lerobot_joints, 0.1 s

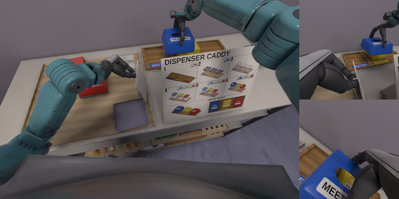R joints 94 10 -94 42 74 -54 32, 714 -116 202, -1 0 -100, 99 12 -1, 96, tips 15 -23 117, 22 115 120, 4 115 121. L joints 22 28 -26 136 26 -78 76, 447 81 210, 15 -69 -71, -98 -22 0, 0, tips 16 -39 124, 18 -52 126, 6 -45 63. Torso joints 346. Base. Camera 128 3 565, 50 2 -86, 4 -100 0
{"right_j1.pos": 94.4, "right_j2.pos": 10.2, "right_j3.pos": -93.8, "right_j4.pos": 42.1, "right_j5.pos": 73.5, "right_j6.pos": -53.7, "right_j7.pos": 32.0, "right_grip.pos": 100, "right_thumb_x.pos": 15.0, "right_thumb_y.pos": -23.0, "right_thumb_z.pos": 117.2, "right_index_x.pos": 21.7, "right_index_y.pos": 114.9, "right_index_z.pos": 119.6, "right_middle_x.pos": 4.4, "right_middle_y.pos": 115.0, "right_middle_z.pos": 121.2, "left_j1.pos": 22.5, "left_j2.pos": 27.6, "left_j3.pos": -25.8, "left_j4.pos": 136.1, "left_j5.pos": 25.6, "left_j6.pos": -78.4, "left_j7.pos": 75.8, "left_grip.pos": 0, "left_thumb_x.pos": 15.6, "left_thumb_y.pos": -39.1, "left_thumb_z.pos": 124.5, "left_index_x.pos": 17.5, "left_index_y.pos": -52.0, "left_index_z.pos": 125.9, "left_middle_x.pos": 6.2, "left_middle_y.pos": -45.3, "left_middle_z.pos": 63.1, "t1.pos": 345.7, "forward.pos": 0.0, "left.pos": 0.0, "turn_left.pos": 0.0}

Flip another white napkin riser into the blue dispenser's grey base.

{"right_j1.pos": 94.2, "right_j2.pos": 9.6, "right_j3.pos": -93.6, "right_j4.pos": 40.8, "right_j5.pos": 73.9, "right_j6.pos": -53.5, "right_j7.pos": 31.0, "right_grip.pos": 100, "right_thumb_x.pos": 14.6, "right_thumb_y.pos": -20.0, "right_thumb_z.pos": 118.2, "right_index_x.pos": 20.6, "right_index_y.pos": 107.8, "right_index_z.pos": 122.3, "right_middle_x.pos": 4.1, "right_middle_y.pos": 109.3, "right_middle_z.pos": 122.9, "left_j1.pos": 22.6, "left_j2.pos": 27.4, "left_j3.pos": -25.9, "left_j4.pos": 135.7, "left_j5.pos": 25.6, "left_j6.pos": -78.3, "left_j7.pos": 75.8, "left_grip.pos": 0, "left_thumb_x.pos": 17.4, "left_thumb_y.pos": -47.2, "left_thumb_z.pos": 122.1, "left_index_x.pos": 18.5, "left_index_y.pos": -43.0, "left_index_z.pos": 122.7, "left_middle_x.pos": 6.2, "left_middle_y.pos": -44.5, "left_middle_z.pos": 63.8, "t1.pos": 346.0, "forward.pos": -38.6, "left.pos": -13.1, "turn_left.pos": 2.1}
